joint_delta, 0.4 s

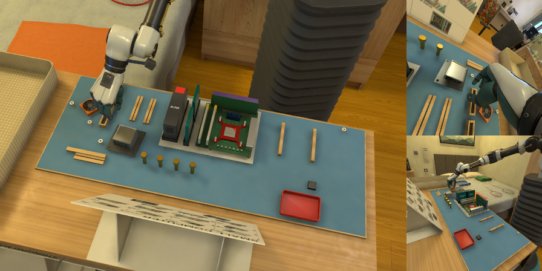R joints -12 70 65 67 -34 16, 331 -745 84, 0 1 -100, 82 -57 -1, 13, tips 15 27 125, 15 67 125, 7 44 75, -10 40 66, -21 39 60. Torso joints 454. Base. Camera 1117 -641 1113, -54 12 -83, 14 99 5

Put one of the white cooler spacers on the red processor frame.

R496502504498502506501t500500500i500500500m500500499r500500499l499500500 B465449498
